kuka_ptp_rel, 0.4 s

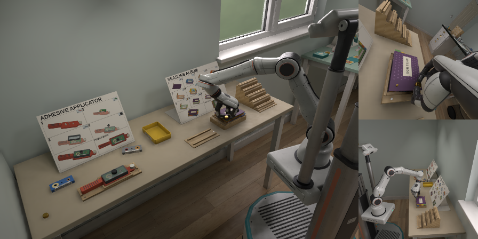R joints -45 27 89 -58 117 112, 466 283 58, 1 1 -100, -20 -98 -1, 7, tips 25 45 154, 25 83 157, 9 64 90, -14 60 80, -31 59 72. Torso joints 378. Base. Camera -716 944 924, 80 -25 -54, -32 -95 -4

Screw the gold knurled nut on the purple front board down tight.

PTP_REL {A1 9.21, A2 6.32, A3 -9.84, A4 14.78, A5 12.34, A6 26.99}
GRIP(0.0)
